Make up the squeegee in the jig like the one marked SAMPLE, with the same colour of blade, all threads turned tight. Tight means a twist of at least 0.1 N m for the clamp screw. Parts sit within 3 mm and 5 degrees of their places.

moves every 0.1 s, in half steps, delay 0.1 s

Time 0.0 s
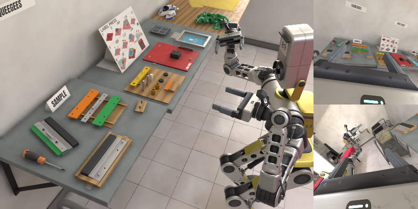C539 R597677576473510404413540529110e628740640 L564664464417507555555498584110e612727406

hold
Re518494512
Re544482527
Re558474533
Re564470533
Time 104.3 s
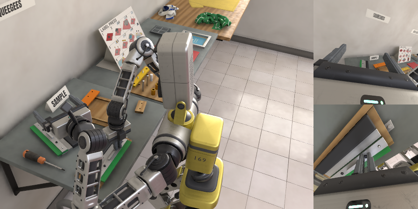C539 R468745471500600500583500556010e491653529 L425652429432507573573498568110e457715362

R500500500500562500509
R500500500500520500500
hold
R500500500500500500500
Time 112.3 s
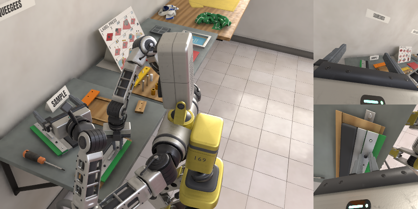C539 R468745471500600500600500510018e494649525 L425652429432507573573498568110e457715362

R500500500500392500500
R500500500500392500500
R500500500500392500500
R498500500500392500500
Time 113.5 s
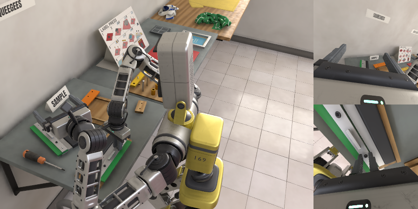C539 R468745471500600500418500557018e482671539 L425652429432507573573498568110e457715362

R500500500500392500500
R500500500502392500500e493520505
R500500500500392500500
R500500500500392500500
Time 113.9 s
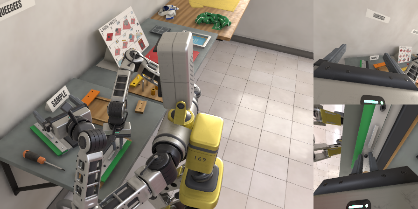C539 R468745471500600500402500478018e480677541 L425652429432507573573498568110e457715362

R500500500500392500500
R500500500500392500500
R500500500500392500500e496516500
R500502500502392500500
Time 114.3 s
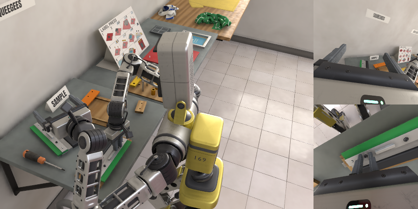C539 R468745471500600500451499413018e478682542 L425652429432507573573498568110e457715362

R500500500500392500500
R500500500500392500500
R500500500500392500500
R500500500500392500500e498512500
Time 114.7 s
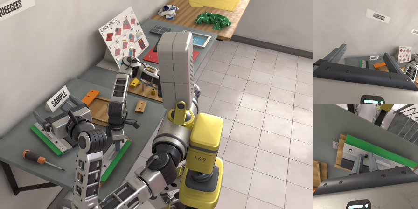C539 R468745471500600500531500405018e477687543 L425652429432507573573498568110e457715362

R500500500500392500500
R500500500500398500500
R500500500500436500500
hold
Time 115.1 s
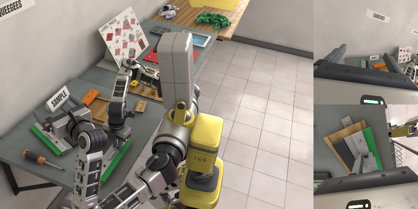C539 R468745471500600500590500457018e477690543 L425652429432507573573498568110e457715362

hold
R500500500500500500482
hold
hold
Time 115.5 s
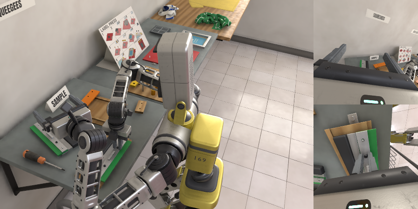C539 R468745471500600500594500466010e477690543 L425652429432507573573498568110e457715362

hold
R500500500500508500500
R500500500500546500500
R500500500500588500500
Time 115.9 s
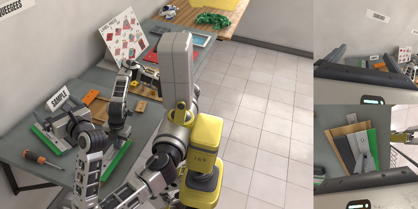C539 R468745471500600500591500459010e477690543 L425652429432507573573498568110e457715362

R500500500500606500500e504478498
R500500500500608500500
R500500500500608500500
R500500500500608500500
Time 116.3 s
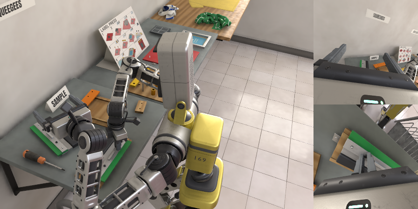C539 R468745471500600500535500406010e477687543 L425652429432507573573498568110e457715362

R500500500500608500500
R500500500500608500500e505476495
R500500500500608500500
R500500502500608500500
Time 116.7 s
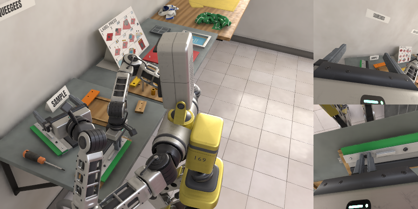C539 R468745471500600500454500411010e478683542 L425652429432507573573498568110e457715362

R500500502500608500500
R500500502500608500500e507474495
R500500502500610500500
R500500502500608500500
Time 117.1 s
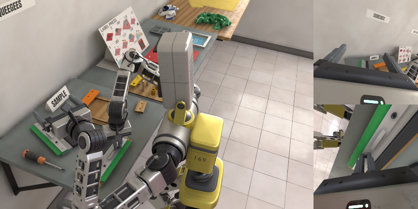C539 R468745471500600500403499474010e480678541 L425652429432507573573498568110e457715362

R500500502500608498500
R500500502500608498500e511470491
R500500502502608500500
R500500502502608500500
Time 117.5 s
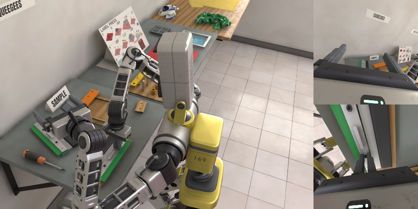C539 R468745471500600499416500554010e482672540 L425652429432507573573498568110e457715362

R500500502500608500500
R502500502500608500500
R502500502502608500500
R502500502500608498500
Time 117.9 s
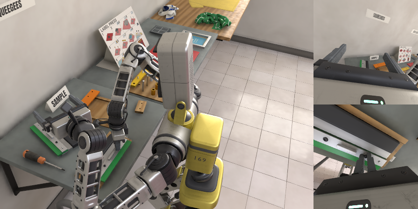C539 R468745471499600500484500599010e484666538 L425652429432507573573498568110e457715362

R502500500500608498500e518464480
R502500500500610500500
R502500500502608500500
R502500500500608500500
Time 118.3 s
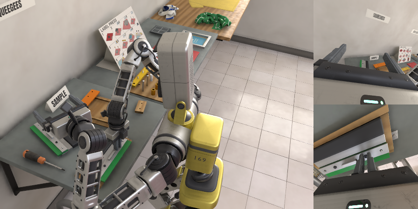C539 R468745471500600500562500578010e488658533 L425652429432507573573498568110e457715362

R502500500500608500500
R500500500500600500510
R500500500500562500508
R500500500500522500500
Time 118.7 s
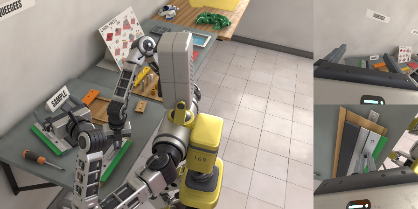C539 R468745471500600500599500514010e492651527 L425652429432507573573498568110e457715362

hold
hold
hold
hold
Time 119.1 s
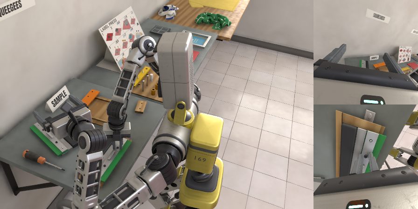C539 R468745471500600500600500509018e493651526 L425652429432507573573498568110e457715362

hold
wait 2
R500500500500456500500
R500500500500414500500
R500500500500402500500
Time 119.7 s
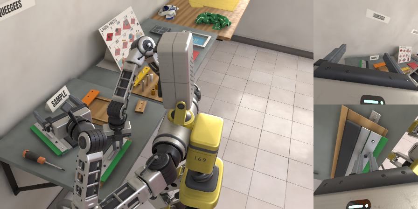C539 R468745471500600500595500532018e492652527 L425652429432507573573498568110e457715362

R500500500500402500500
R500500500500400500500
R500500500500400500500
R500500500500402500500
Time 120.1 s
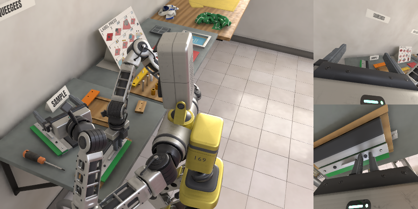C539 R468745471500600500546500589018e487659533 L425652429432507573573498568110e457715362

R500500500500402500500
R500500500500400500500
R500500498500400500500e489524509
R500500498500402500500
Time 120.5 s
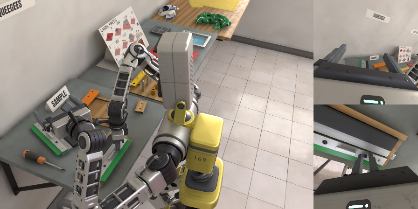C539 R468745471500600500471500596018e484666538 L425652429432507573573498568110e457715362

R500500500500402500500
R500500500500400500500
R500502500500400500500
R500502500500400500500e493520507
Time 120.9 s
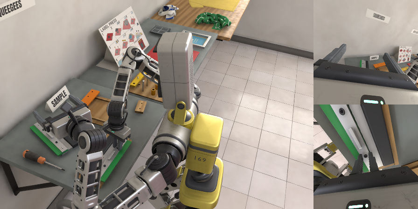C539 R468745471500600500413500549018e482672540 L425652429432507573573498568110e457715362

R500500500500400500500
R500500500500402500500
R500500500500402500500
R500500500500400500500
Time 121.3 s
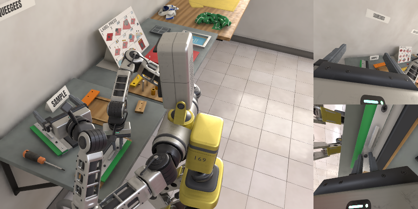C539 R468745471500600500403500476018e480677541 L425652429432507573573498568110e457715362

R500500500500400500500
R500500500500400500500e496514502
R500500500500408500500
R500500500500444500500
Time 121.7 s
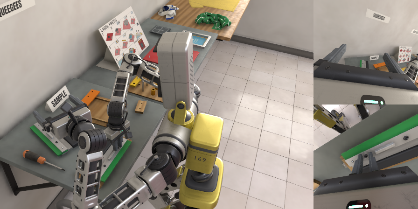C539 R468745471500600500447500415018e479682542 L425652429432507573573498568110e457715362

R500500500500480500500
R500500500
R500500500500500500482
hold
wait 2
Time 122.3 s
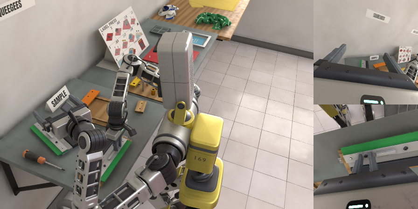C539 R468745471500600500462500408018e478683542 L425652429432507573573498568110e457715362

hold
hold
R500500500500508500500
R500500500500544500500
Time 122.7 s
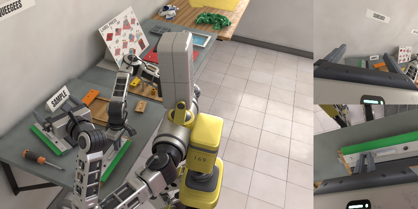C539 R468745471500600500462500408010e478683542 L425652429432507573573498568110e457715362

R500500500500580500500
R500500500500596500500
R500500500500600500500e507474495
R500500500500600500500
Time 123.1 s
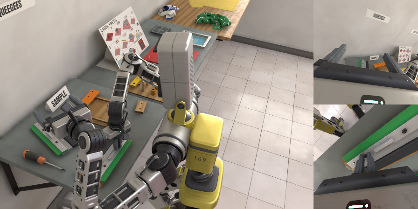C539 R468745471500600500421500438010e479681542 L425652429432507573573498568110e457715362

R500500500500598500500
R500500500500598500500
R500500500500600500500
R500500500500600500500
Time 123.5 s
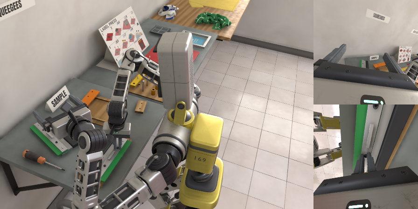C539 R468745471500600500401500510010e480675541 L425652429432507573573498568110e457715362

R500500500500600500500e511468489
R500500500500600500500
R500500500500600500500
R500500500500598500500
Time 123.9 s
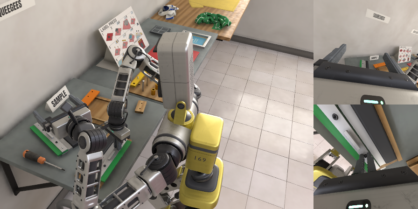C539 R468745471500600500436500577010e483669539 L425652429432507573573498568110e457715362

R500500500500598500500
R500500500500600500500
R500500500500600500500
R500500500500600500500e518466480
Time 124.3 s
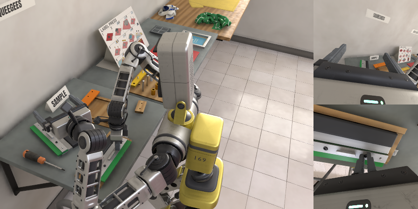C539 R468745471500600500507500600010e485664536 L425652429432507573573498568110e457715362

R500500500500600500500
R500500500500600500500
R500500502500600500500
R500500502500600498500
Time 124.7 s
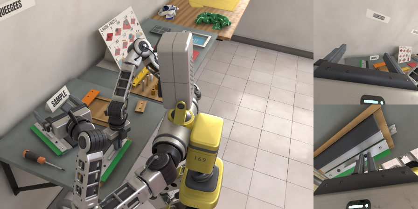C539 R468745471500600500574501567010e489657532 L425652429432507573573498568110e457715362

R500500502500592498510
R500500500502558500508
hold
R500500500500502500500
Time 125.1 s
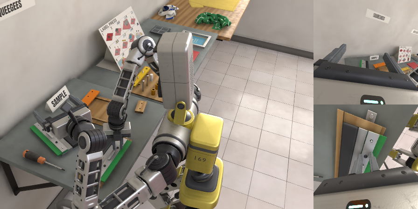C539 R468745471500600500599500511018e492651527 L425652429432507573573498568110e457715362

hold
hold
hold
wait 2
R500480500500498500500
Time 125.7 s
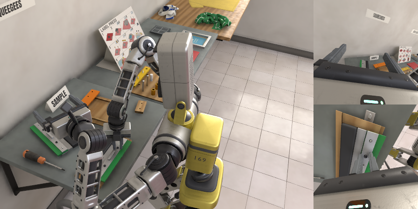C539 R468745471500600500599500510018e493651527 L425652429432507573573498568110e457715362

R498458500500494502500
R497438506500490504500
R494428515501484506500
R484430538503474510500
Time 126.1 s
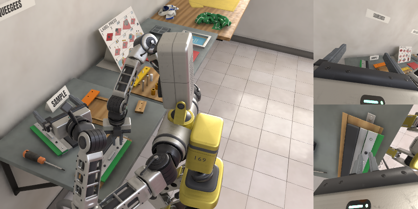C539 R468737472498600500599502514018e496649530 L425652429432507573573498568110e457715362

R475440561504462514500 L500502500498500500500
R471448574504456516500 L495510505488504503500
R471454576506456515500 L487520512477508509500
R471460574510458515500 L482532516463512512500
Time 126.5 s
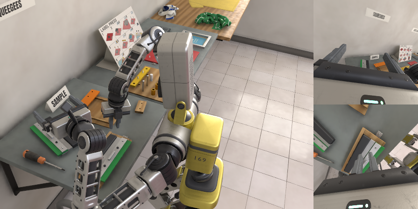C539 R463723484488599501591510540018e504647543 L424653430433509574574501567110e457715362

R471466574512458517500 L476540519452516516500
R470474572512458517500 L474546519446520519500e486490514
R470480572512458515526 L472548519444520519500
R471486574514458514500 L470548520444520519500
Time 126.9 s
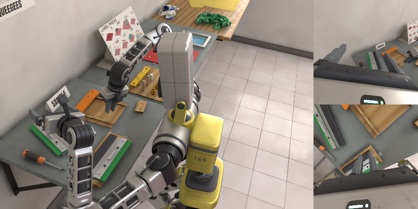C539 R457715500476597502571517568018e511651557 L419661434440527575579532552110e455712363

R471490574514460516533e534524548 L472548517444520521500
R474496568514464514500 L472550515444518521500
R479500557514468512511 L472550515444520519500
R483502544511476509500 L470552518446526517500
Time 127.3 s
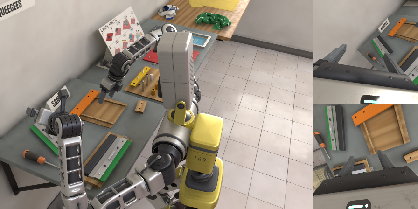C539 R451713516464593502545515588069e518657568 L413672438445549567578560520110e452708367

R487502530507484505500 L470556520449532514500
R493502513 L470560520453538510500
R498500504502500502500 L470562522455542507500
L470564520457544507500e488488520
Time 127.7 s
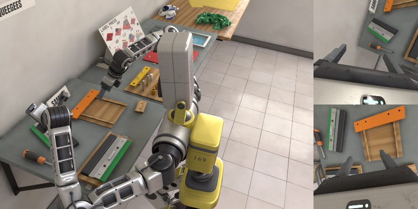C539 R448713523460591502533512594080e521660573 L406685442454569556570567475110e448706373

R500500500500500500500 L470564518457544507500e487484524
L470562518455544507500e485482526
Re500498498 L470564518454544505495e485478530
L470566518458546503500
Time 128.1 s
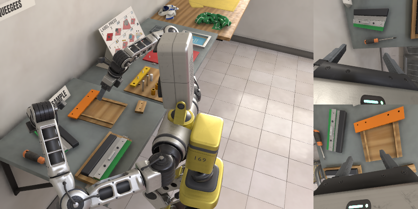C539 R448713523459591503533512594080e521660573 L399699446467584543550554433110e445703379

L470568518462548501486
L470572520466552498500
L470576520469554494485
L468578520471554489500
